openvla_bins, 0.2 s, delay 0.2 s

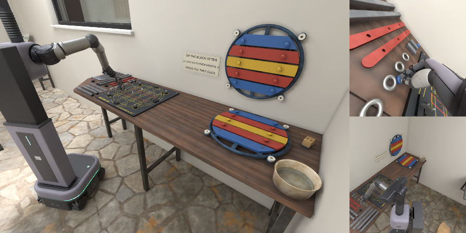R -523 -299 1616, 0 86 51, 69 -37 62, 0, tips 12 36 104, 20 41 105, 5 43 105, -9 35 51. Base. Camera 594, 0 -86 -51

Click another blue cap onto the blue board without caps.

131 129 126 128 128 128 0 129 131 127 127 127 128 128 127 127 128 129 126 128 128 128
